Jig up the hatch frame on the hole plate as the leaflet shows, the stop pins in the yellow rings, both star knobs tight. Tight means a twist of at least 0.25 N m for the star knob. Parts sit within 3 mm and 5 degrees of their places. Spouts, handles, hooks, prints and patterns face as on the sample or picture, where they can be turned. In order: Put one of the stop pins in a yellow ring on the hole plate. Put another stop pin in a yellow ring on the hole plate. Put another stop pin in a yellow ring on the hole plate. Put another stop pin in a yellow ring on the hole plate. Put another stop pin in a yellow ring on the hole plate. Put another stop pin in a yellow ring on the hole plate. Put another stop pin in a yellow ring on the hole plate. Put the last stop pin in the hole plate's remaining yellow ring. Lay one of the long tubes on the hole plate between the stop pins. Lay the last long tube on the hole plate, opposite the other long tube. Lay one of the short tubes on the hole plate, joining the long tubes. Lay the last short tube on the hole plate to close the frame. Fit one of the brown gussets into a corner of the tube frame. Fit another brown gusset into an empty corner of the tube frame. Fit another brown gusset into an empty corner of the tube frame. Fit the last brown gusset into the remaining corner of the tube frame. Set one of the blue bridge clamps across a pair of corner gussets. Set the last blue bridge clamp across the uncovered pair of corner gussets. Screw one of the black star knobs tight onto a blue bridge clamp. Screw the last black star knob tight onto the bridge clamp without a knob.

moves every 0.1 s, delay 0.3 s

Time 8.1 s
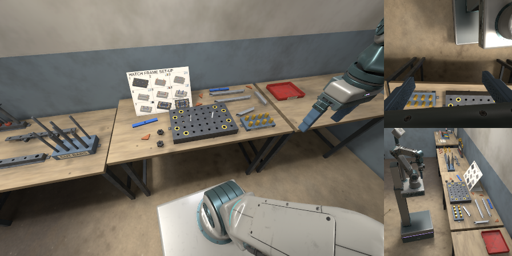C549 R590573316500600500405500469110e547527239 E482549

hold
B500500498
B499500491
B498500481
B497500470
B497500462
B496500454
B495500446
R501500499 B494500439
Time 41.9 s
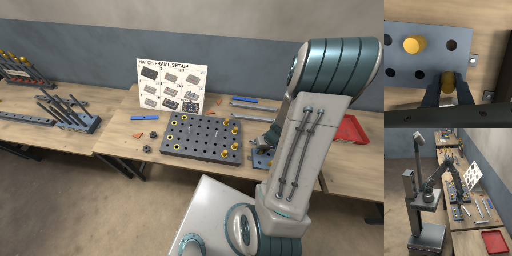C556 R590672327500600500400500500023e557535302 E526556

R469454505
R454460508500500500500
R445470509
R440480510
R437487511e477495482
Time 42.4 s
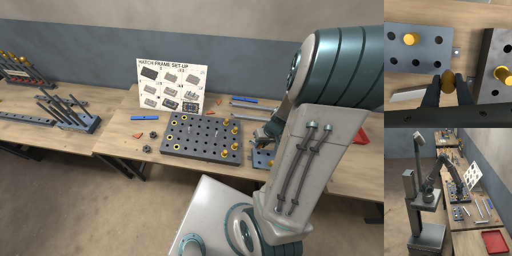C556 R578653329501600500400501500023e545525286 E526556

R436492512e476499489
R435495512e476501494
R435498511e476503497
R435501511e474506500
R435503511e472509502
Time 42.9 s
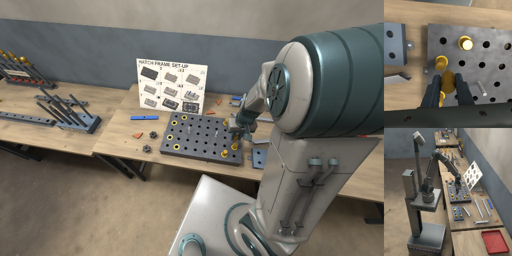C556 R545646335501600500400501500023e532523276 E526556

R435504511e470511504
R436505511e469513505
R436507511e468515506
R436509512e466518507
R436511511
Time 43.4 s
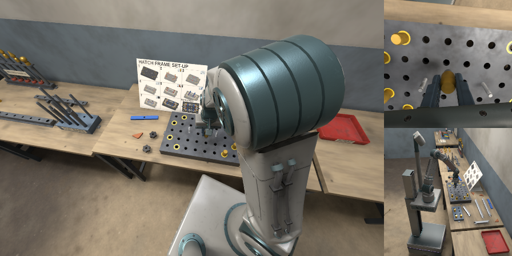C556 R507648341501600500400501500023e517528278 E526556

R438513511
R442515510
R456515508
R471514505
R487508503
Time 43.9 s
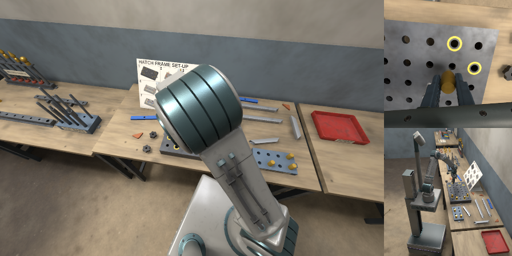C556 R478655346501600500400501500023e499539282 E526556

hold
hold
R501499500
R500500500
R499502499
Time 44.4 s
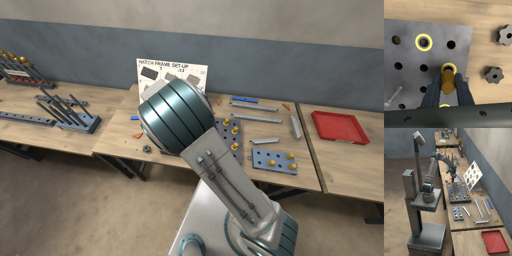C556 R470659348500600500400500500023e494544284 E526556

R499504499
R500507499
R500510499
R501513500
R501515500501500499500
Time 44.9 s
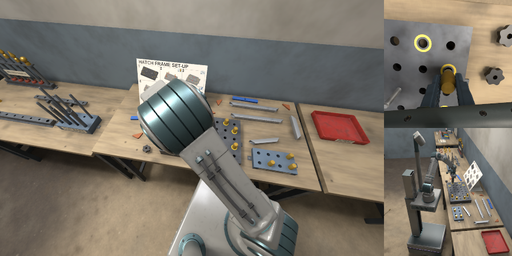C556 R469661347500600500400500500023e494545284 E526556

R501510500
hold
hold
R501501500500500500511
hold
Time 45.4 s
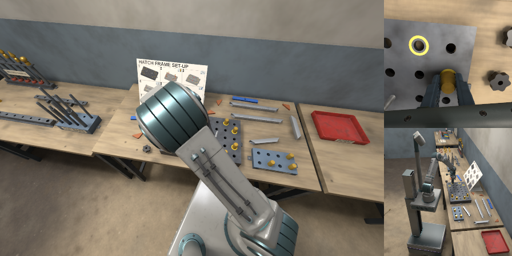C556 R469666347500600501400500500023e492547286 E526556

hold
hold
R500492500
R500479500e504491491
R510467497e512481485
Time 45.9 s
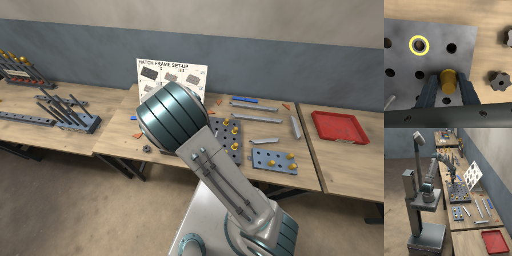C556 R470666347500600501400500500034e492547286 E526556

R528461491e524472482
R547466487e533468483
R559478484e537470486
R563489482499500500500e536475489
R565495482e535480491
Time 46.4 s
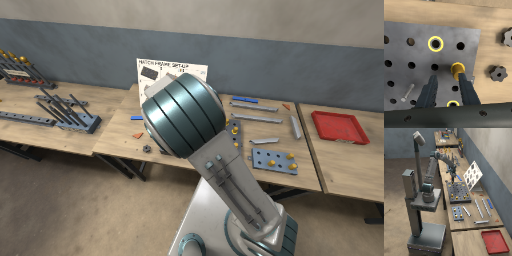C556 R480651345500600501400500500034e501536279 E526556

R565498482e534483492
R565501481e533486494
R565503482500500500503e531488496
R565505482
R565506482
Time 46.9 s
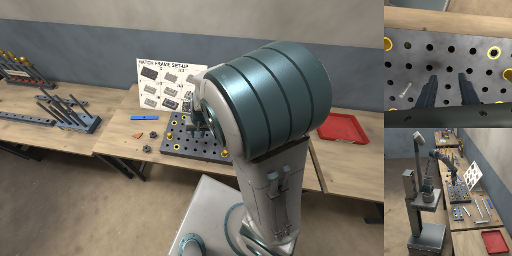C556 R514648335500600500400500500034e520525274 E526556

R565507482
R564508482
R564509482
R564511483
R564512483
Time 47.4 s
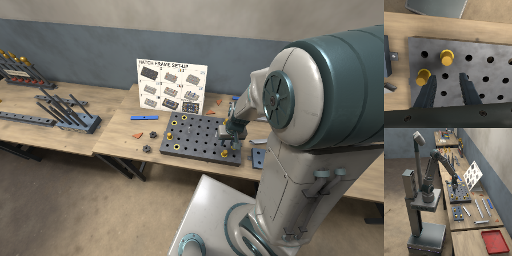C556 R548651326499600501400499500037e535522274 E526556

R563513483e523507521
R563514483
R562517483
R559521484
R545524488
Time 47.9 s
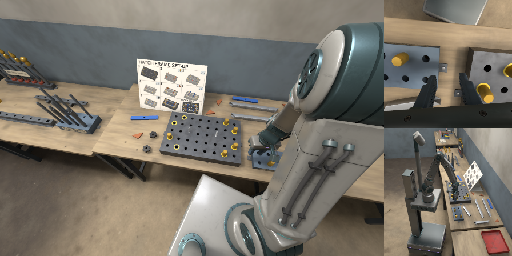C556 R582658317500600500400500500037e549524283 E526556

R522526494
R506523498
R500516500
R500509500500500500463
hold
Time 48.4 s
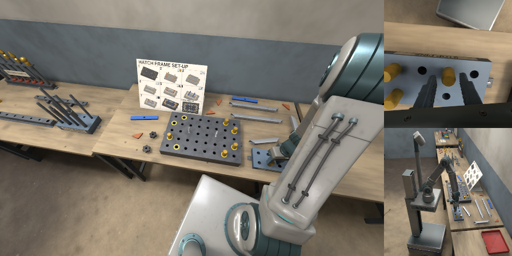C556 R600670311500600500400500500037e566532294 E526556

hold
hold
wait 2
R500487501
R497473501
R481464504
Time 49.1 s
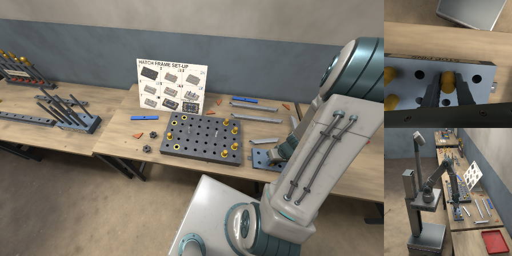C556 R600672311500600500400500500023e568533295 E526556

R461463507
R447469509
R440477509e463486467
R438483510
R436486512
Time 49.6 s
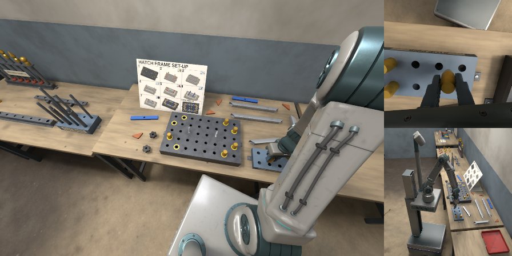C556 R589658314500600500400500500023e551523281 E526556

R436489511
R436492511
R435493512
R435494512
R435496512
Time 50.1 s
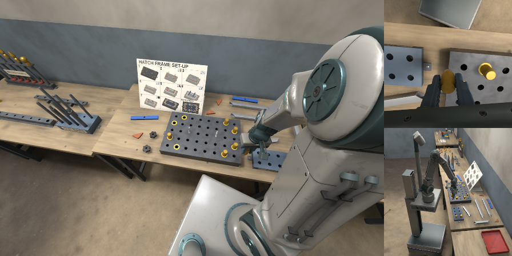C556 R556650319500600500400500500023e539520269 E526556

R435498512e471506503
R434500512
R434501512
R435504512
R436507512
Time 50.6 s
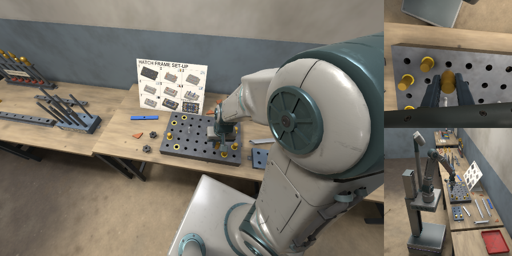C556 R522648325500600500400500500023e526522269 E526556

R438512512
R443517511e461522511
R459520508
R477520505
R492513503
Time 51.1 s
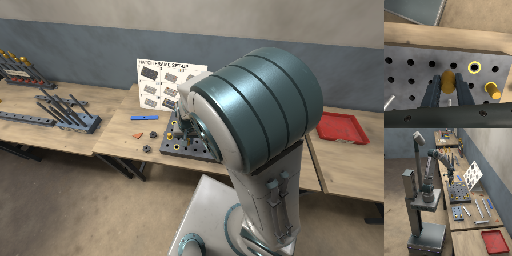C556 R489652331500600500400500500023e507531274 E526556

hold
R500500500
hold
hold
R500502500501500499500
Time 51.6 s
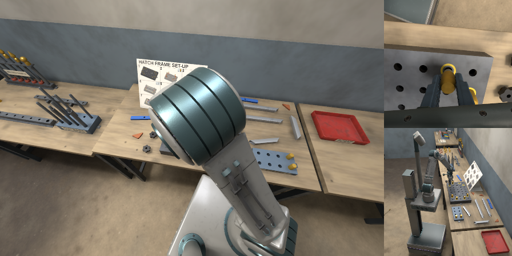C556 R480659333499600500400499500023e502535277 E526556

R500505500
R500508500
R501510501
R501513500
R500514500
R500510500
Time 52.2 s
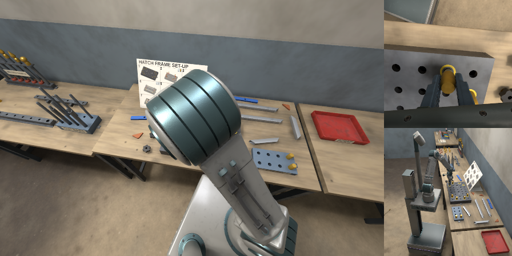C556 R479661333500600501400500500023e500537278 E526556

hold
hold
R500501500500500500511
hold
hold
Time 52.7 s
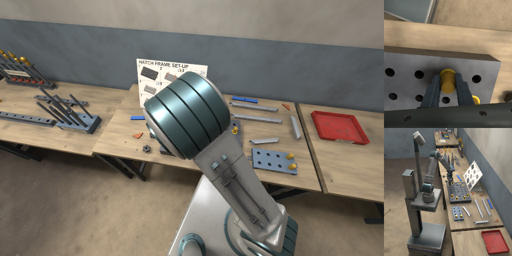C556 R479666333500600501400500500023e498539280 E526556

hold
R501492500
R501479500
R511468498
R529463494500501500500
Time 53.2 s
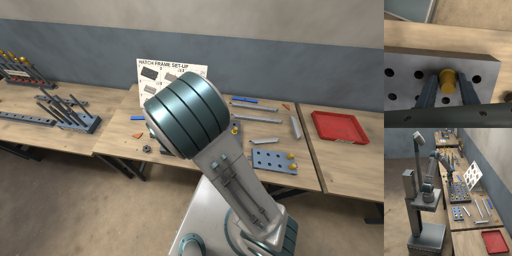C556 R479666333500600501400500500034e499538280 E526556

R547468491500502500500
R558478489500502500500
R563488488499503500500e535482488
R565494488
R565497488499502499500
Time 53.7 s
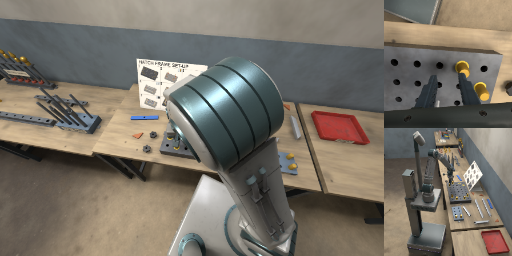C556 R493650331500600502400500502034e515526271 E526556

R566500489500502499500
R566502489500503500500
R566504488
R566505488500502499503
R565505488500502499500
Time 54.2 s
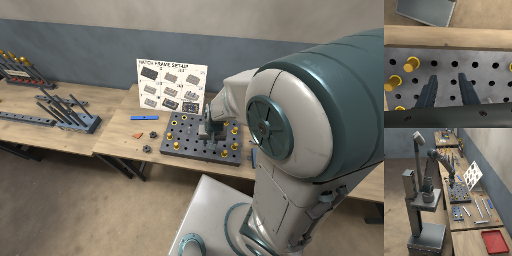C556 R527648325500600501400500506034e532521268 E526556

R565506488499502500500
R565508489500502500500
R565509489500502499500e515506521
R565509489500502499500
R565510490500502499500
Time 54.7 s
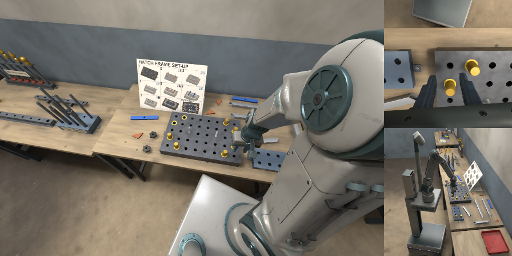C556 R562651318499600500400499510037e543520272 E526556

R566512490500502499500
R565513489499502499500
R564513489499503500500
R562516489500503500500e540519524
R559519490500503499500e541522522
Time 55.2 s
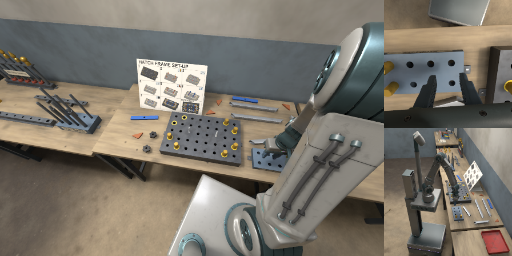C556 R596656312500600500401500513037e557525285 E526556

R544523492500502499500e537521519
R522525496e527518514
R505523499e517513510
R499516501e510508506
R499508500500500500463e505504503
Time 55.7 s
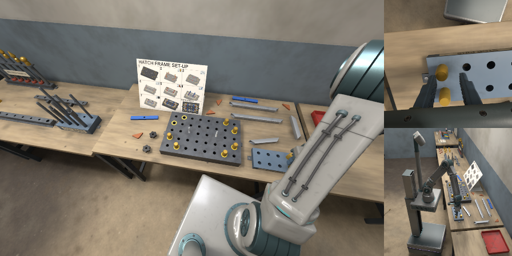C556 R624666307500600500402500518037e576536296 E526556

R500503500
hold
hold
hold
hold
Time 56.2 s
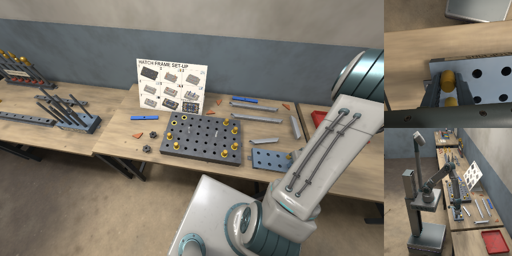C556 R625672307500600500402500517023e579538298 E526556

R500487500
R497475503
R481470515
R464474529
R453480537
R449486538e458493501
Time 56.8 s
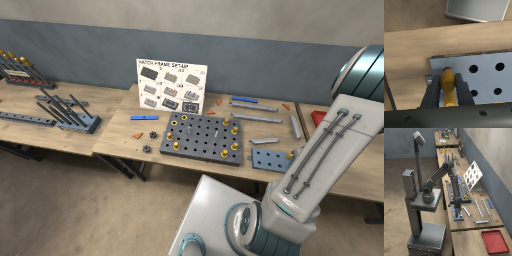C556 R621664310500600500402500517023e572534295 E526556

R447490537e460496502
R446492537
R446493536
R445494534
R444495532
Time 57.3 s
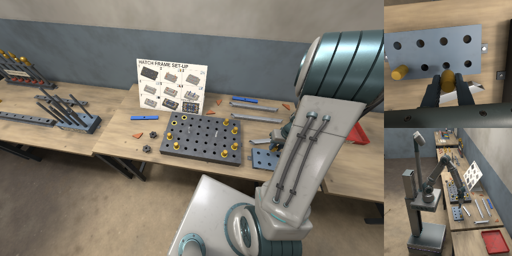C556 R595657329500600500402500517023e551530294 E526556

R443495531e467504500
R442495530
R441496529
R441497527
R441497525
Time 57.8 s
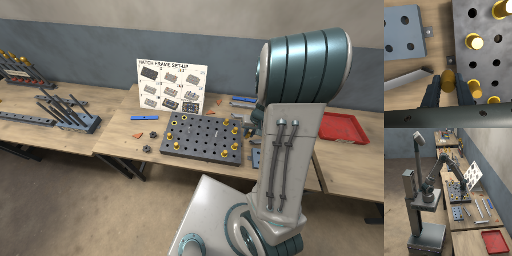C556 R565654346500600500402500517023e534531294 E526556

R439497524e468510500
R438498522
R438499521
R438499519
R437499518
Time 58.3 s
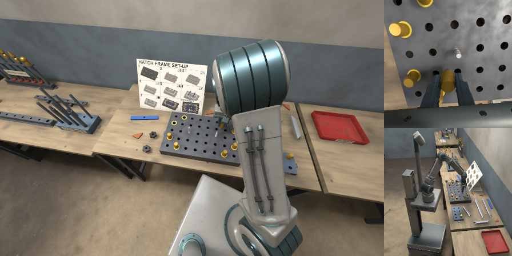C556 R533653359500600500402500517023e518536294 E526556

R437500516501500500500e470518500
R437501514e469520500
R436502513e471521501
R437503511e473523503
R442506509e475524503
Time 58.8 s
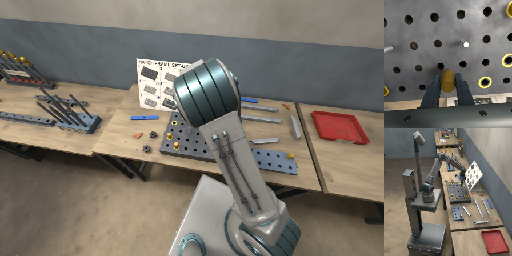C556 R500653368500600500402500517023e503545295 E526556

R457511506
R475513504
R491509502
hold
hold
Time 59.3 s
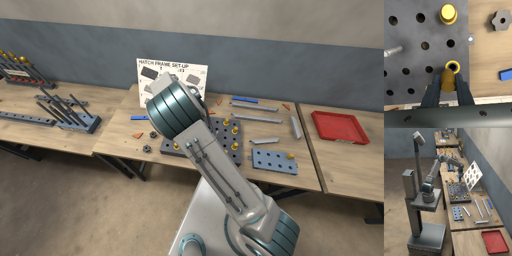C556 R474657372500600500402500517023e492556297 E526556

hold
hold
hold
R501502499
R500505499
R500509500
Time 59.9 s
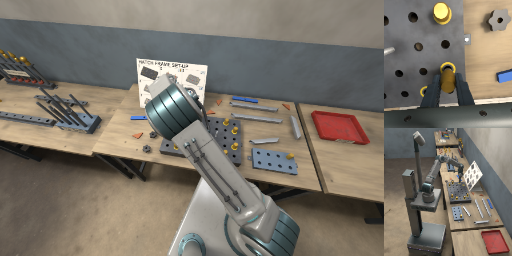C556 R474658372500600500402500517023e491556297 E526556

R500510500
R501513500
R501515500
R500510500
hold
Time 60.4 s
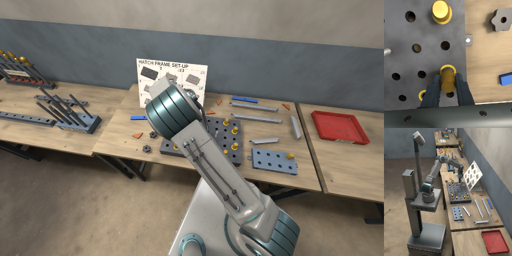C556 R474664372500600500402500517023e490559298 E526556

hold
R500501500500500500511
hold
hold
hold
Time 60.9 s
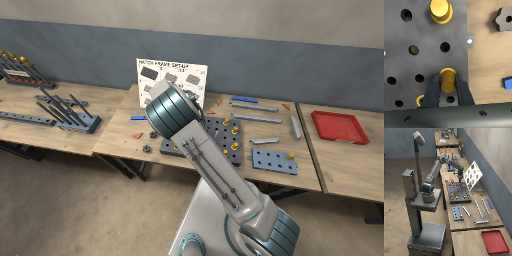C556 R474666372500600500402500517034e490560299 E526556

R501492499
R501479500
R510468496
R528463490500501500500
R546468484e522465482
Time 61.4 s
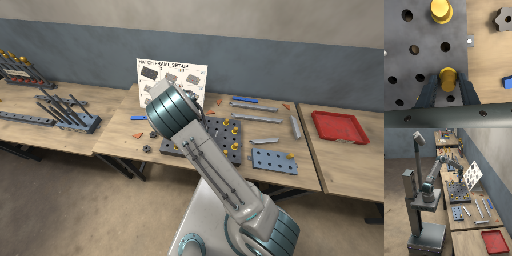C556 R474662372500600500402500517034e491558298 E526556

R557478481500502500500e525467484
R561488479500503500500e527471487
R564493479e529475490
R564497478499502500500
R564499478499502499500
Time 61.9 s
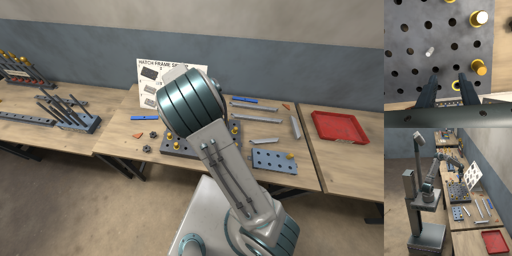C556 R497649365499600501402499520034e503542290 E526556

R563501478499502499500
R563502478500502500500
R563503479500502500503e526489499
R563504479
R562505479499502499500
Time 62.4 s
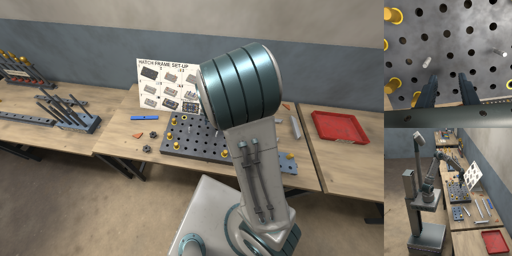C556 R534648352499600501403499524035e519532287 E526556

R563506479
R563507479500502500500
R562507478500502500500e527500509
R562508479500502499500
R562509479500502499500
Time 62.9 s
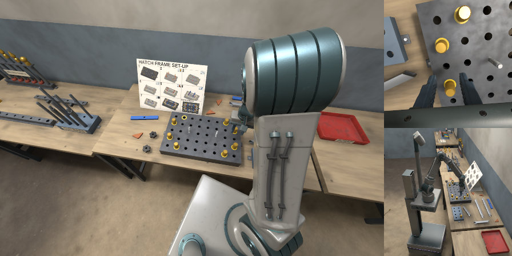C556 R563651342499600500404499527037e534528289 E526556

R563510480500502500500
R563510479500502500500
R561511479500502500500e535511515
R561513479500503499500
R560515480500503499500
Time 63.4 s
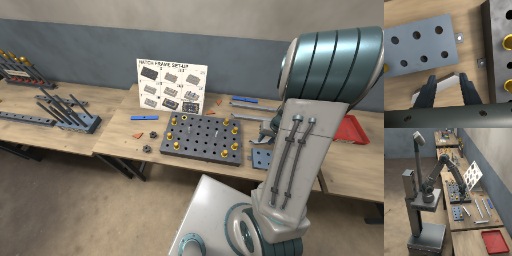C556 R600657330499600500405499530037e551531295 E526556

R557518481
R543522486500502500500
R521525493
R504522499
R499516500
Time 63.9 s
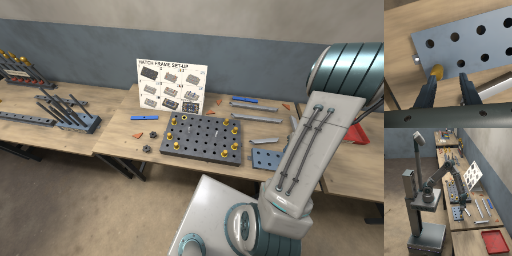C556 R625665321499600500406499534037e571539303 E526556

R499509500500500499463
hold
hold
hold
hold
